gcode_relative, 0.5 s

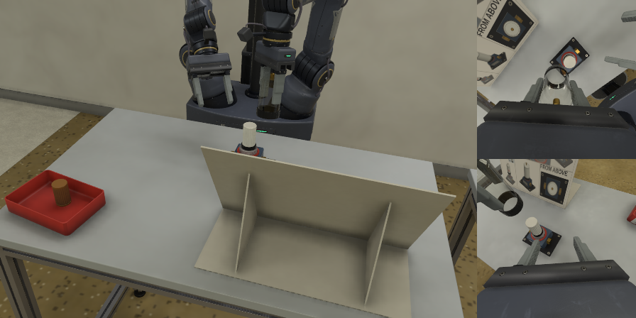R 486 -26 170, 62 38 -69, 51 -86 0, 68. L 519 118 220, 17 0 -99, -79 -60 -13, 53. Base. Camera 1467 231 668, -82 -16 -56, -22 97 5

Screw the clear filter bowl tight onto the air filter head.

T1 G91 G1 X14.4 Y-74.7 Z25.6 A1.5 B-2.5 C0.0 S67.7
T2 G91 G1 X2.7 Y-38.5 Z-36.1 A0.3 B8.2 C-5.2 S43.0
